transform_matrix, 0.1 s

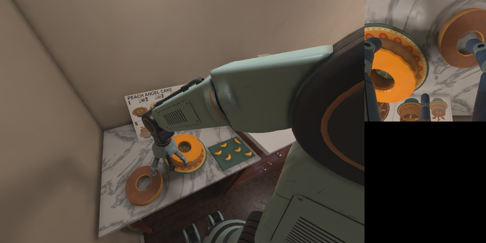R 318 141 158, 0 -1 -100, 50 87 -1, 138, tips 0 -79 147, 65 38 147, -67 39 147. Base. Camera 50 179 650, 67 -27 -69, -38 -93 0
matrix: -0.865 0.501 0.002 0.318 0.501 0.865 -0.010 0.141 -0.007 -0.007 -1.000 0.158; gripper: 0.138; thumb: 0.000 -0.079 0.147; index: 0.065 0.038 0.147; middle: -0.067 0.039 0.147
base: 0.000 0.000 0.000

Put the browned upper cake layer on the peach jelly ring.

matrix: -0.870 0.494 -0.003 0.290 0.494 0.870 0.002 0.189 0.003 0.000 -1.000 0.137; gripper: 0.121; thumb: 0.000 -0.073 0.147; index: 0.055 0.032 0.147; middle: -0.056 0.033 0.147
